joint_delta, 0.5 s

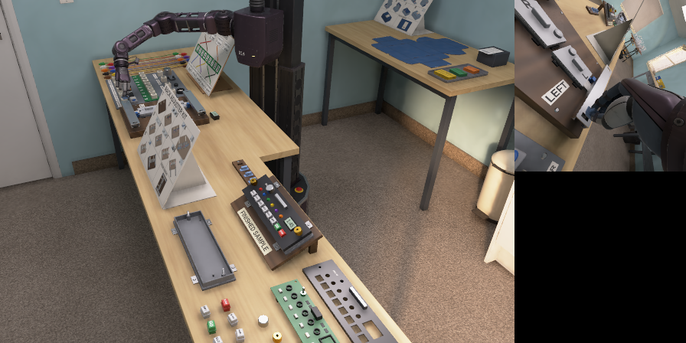R joints 77 76 -93 73 131 -52 -86, 496 -416 860, 21 -6 -98, 49 87 5, 3, tips 13 32 104, 20 47 106, 4 48 105, -8 34 48, -17 32 45. Torso joints 614. Base. Camera 1674 1211 1707, -67 -50 -55, -60 80 0

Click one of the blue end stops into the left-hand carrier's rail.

R483501498510500525498497t503522490i498488495m500491495r500500499l501500500 B500500500
